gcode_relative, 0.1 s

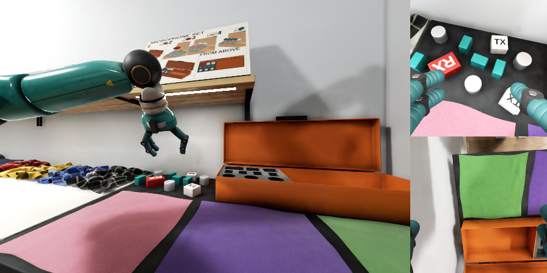R 394 -318 341, 0 0 -100, 0 100 0, 126, tips 0 -75 146, 12 74 147, -12 74 147. L 565 246 140, 64 13 -76, 19 -98 0, 72, tips 0 44 146, 12 -45 147, -12 -45 147. Base. Head 15 0. Camera 177 23 183, 97 26 0, 26 -97 0

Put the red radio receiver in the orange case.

T2 G91 G1 X5.5 Y7.2 Z-8.0 A-0.1 B0.4 C2.8 S62.8
T2 M100 (thumb) 0.0 0.9 0.0
